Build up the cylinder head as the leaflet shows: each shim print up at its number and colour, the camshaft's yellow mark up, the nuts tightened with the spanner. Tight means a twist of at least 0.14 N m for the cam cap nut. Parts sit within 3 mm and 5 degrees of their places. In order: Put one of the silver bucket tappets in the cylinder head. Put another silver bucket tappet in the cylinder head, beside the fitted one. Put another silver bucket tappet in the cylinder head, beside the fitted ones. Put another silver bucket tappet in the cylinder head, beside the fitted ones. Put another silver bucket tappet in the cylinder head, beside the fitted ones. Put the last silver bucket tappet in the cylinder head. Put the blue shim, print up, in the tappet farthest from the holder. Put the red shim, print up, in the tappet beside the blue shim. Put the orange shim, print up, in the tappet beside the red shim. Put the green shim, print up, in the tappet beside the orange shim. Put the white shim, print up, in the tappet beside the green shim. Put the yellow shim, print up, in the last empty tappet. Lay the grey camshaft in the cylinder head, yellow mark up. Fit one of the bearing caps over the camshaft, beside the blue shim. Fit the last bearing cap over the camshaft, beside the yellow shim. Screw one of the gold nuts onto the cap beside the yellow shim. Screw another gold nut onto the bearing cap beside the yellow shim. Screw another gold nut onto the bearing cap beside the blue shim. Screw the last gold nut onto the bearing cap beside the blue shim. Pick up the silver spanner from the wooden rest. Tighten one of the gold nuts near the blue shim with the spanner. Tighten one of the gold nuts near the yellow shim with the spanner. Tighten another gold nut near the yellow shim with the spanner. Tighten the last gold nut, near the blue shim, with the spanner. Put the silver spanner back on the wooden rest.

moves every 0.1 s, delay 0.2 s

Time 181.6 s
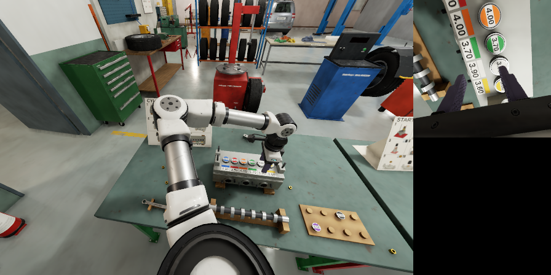C544 R561632337500600501516498599055e469555326

R455508477499499500500e457502475
R456510478e459504473
R459515479e463505473
R463518481e469507475
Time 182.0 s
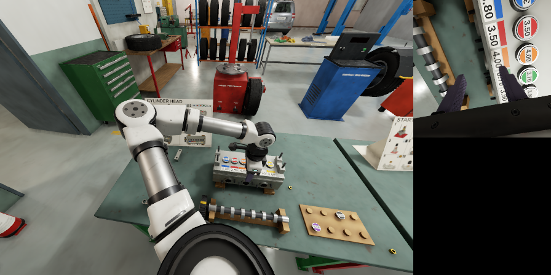C544 R544634328501600501516498599055e455555319

R471518485
R479515490500499501500
R489509494
hold
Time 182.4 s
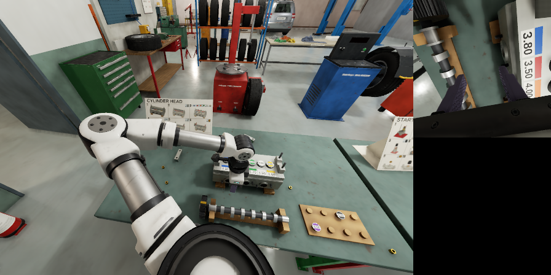C544 R527641320501600501515499599055e440558307

R500501500
hold
B499500500
B490500500
B476499500
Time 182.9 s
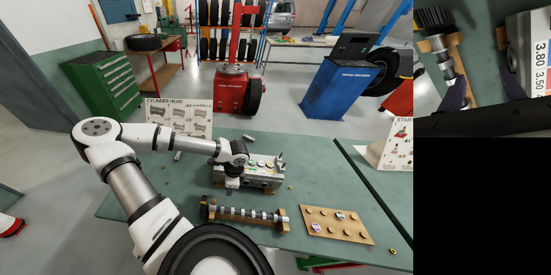C544 R526643319500600501515499599055e439558307

B462498499
B456497499
B461498499
B476499500
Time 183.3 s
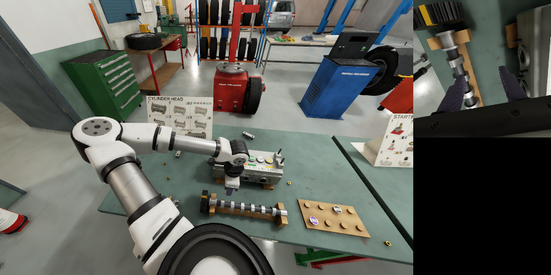C544 R526643319500600501515499599055e439558304

hold
hold
R500501502
hold
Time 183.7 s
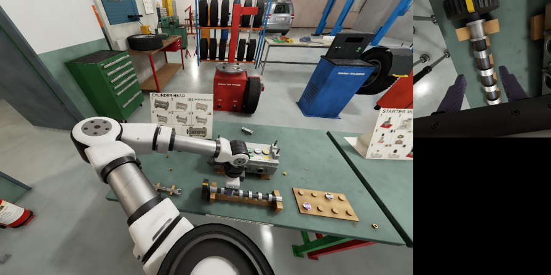C544 R526643319500600501515499599055e439558307

hold
hold
hold
R500505500500500500495
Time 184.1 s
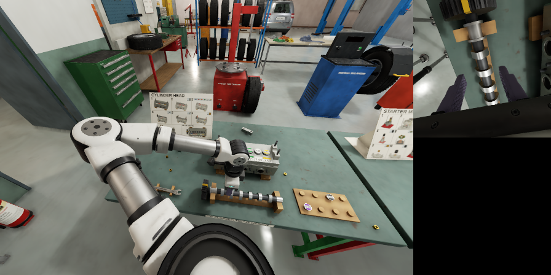C544 R526643320500600501515499599055e439558307

R500511500
R500518501
R500521501
R500522500
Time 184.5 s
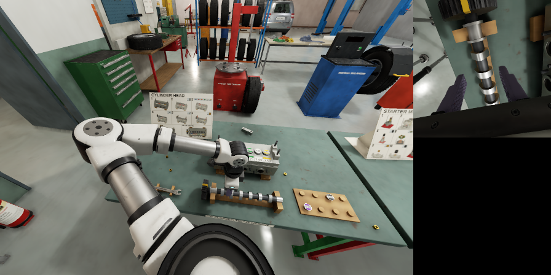C544 R526646320500600501515499599055e440560308

R499521500
R500519500
R500517501
R500513500
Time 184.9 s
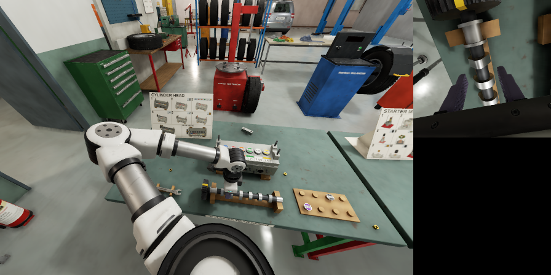C544 R525654320500600501515499599050e440564310

R500510500
hold
hold
R500500500
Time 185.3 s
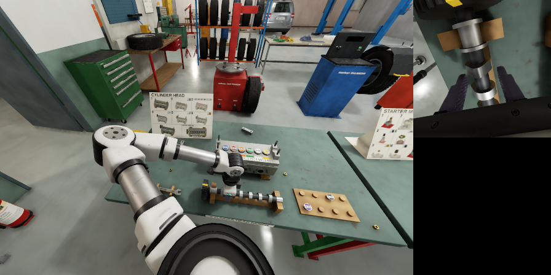C544 R526660320500600501515499599050e441568311

hold
R500500500500500500460
R500500500500500500460
R500500500500500500460
hold
R500500500500500500460
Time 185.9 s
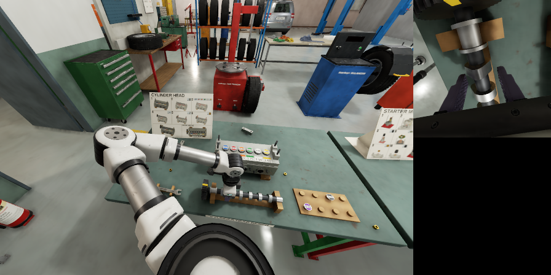C544 R525660320500600501515499599049e441568311

R500500500500500500473
hold
hold
R500499500
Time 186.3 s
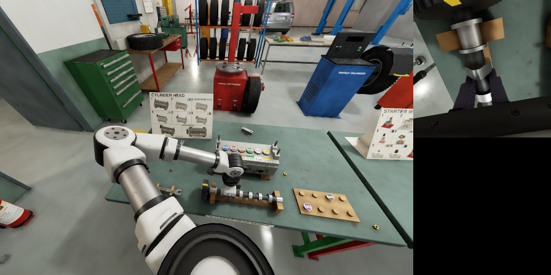C544 R525660320500600501515499599022e441568311

R500495500
R500490500
R500483500
R500476500
R500477500
R501476500
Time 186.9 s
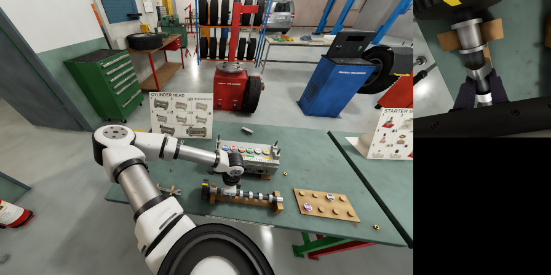C544 R525658320499600501515499599022e441567310

R501483500
hold
R500495499
R500494499500500499500
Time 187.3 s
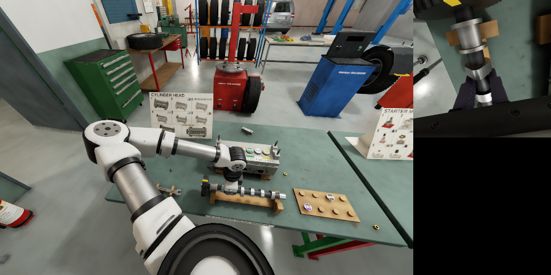C544 R525651320499600501515499599022e440562309

R500494499
R500493499
R500489500
R500483500
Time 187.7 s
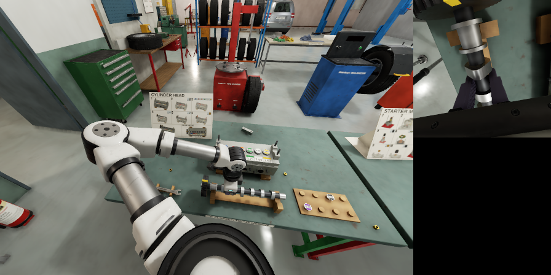C544 R525651320500600501515499599022e440562308

R501476503
R501470507
R502465517
R504463526
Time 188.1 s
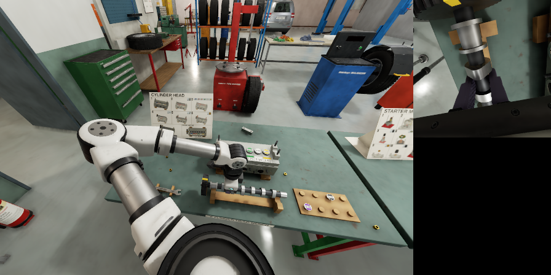C544 R526646321500600501515499599022e440558307

R506461535
R506460539
R506459542
R506460542
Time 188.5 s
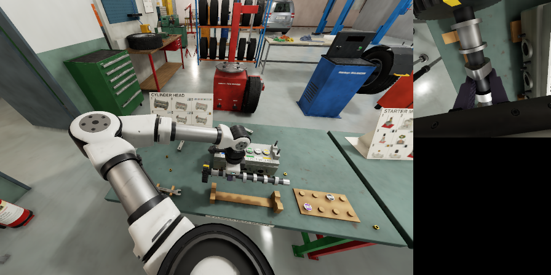C544 R527632332500600500515500599022e442553307

R507462543
R506465543501499499500
R506472545
R506483545
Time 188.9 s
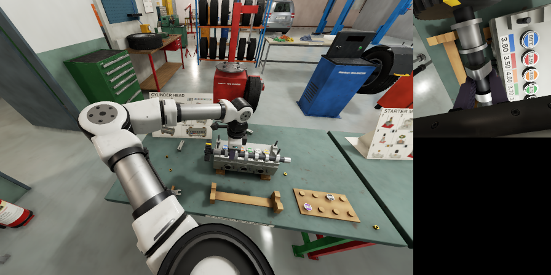C544 R530618350500600500515500599022e449550312

R506500539500500499500
R504513530
R502523518
R501526508
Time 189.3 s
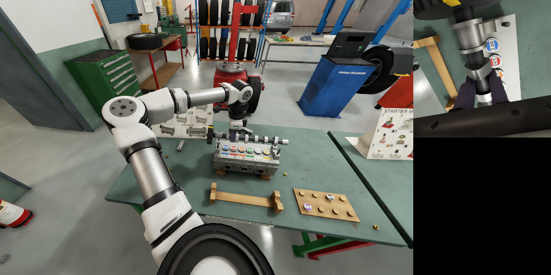C544 R532615366500600500515500599022e455551317

R500523501
R500515498
R500505498
hold
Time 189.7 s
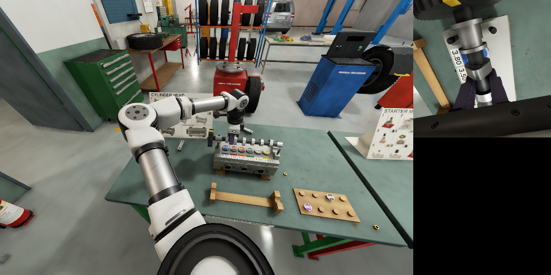C544 R533627371501600500515500599022e457558320

hold
hold
hold
hold
R500492498
